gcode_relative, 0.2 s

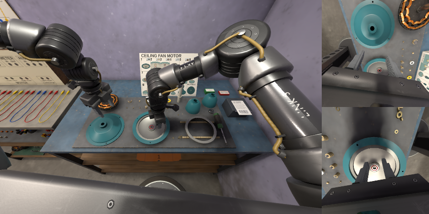R 438 53 74, 0 0 -100, -94 -35 -1, 37. L 418 297 192, 0 0 -100, 96 -28 0, 63. Base. Head 6 50. Camera 126 9 588, 64 6 -77, 10 -100 0

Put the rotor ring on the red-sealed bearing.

T1 G91 G1 X2.6 Y-49.1 Z1.7 A0.1 B-0.3 C11.3 S36.6
T2 G91 G1 X3.0 Y-48.6 Z-11.6 A-0.1 B0.0 C-8.2 S30.0
